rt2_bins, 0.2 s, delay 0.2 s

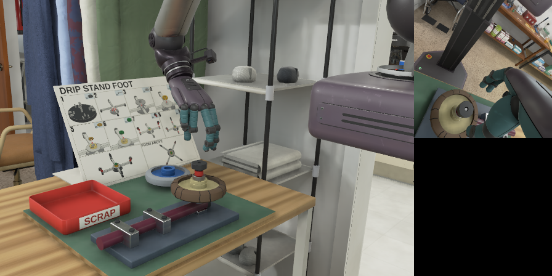R 474 64 199, 0 0 -100, -99 15 0, 71, tips 15 3 125, 24 90 126, 6 90 125, -10 41 66, -21 39 59. Camera -183 664 447, 70 -66 -26, -68 -73 3

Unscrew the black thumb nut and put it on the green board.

0 128 125 117 129 128 128 90 128 128 128 128 128 128 128 127 128 128 128 128 128 128 128
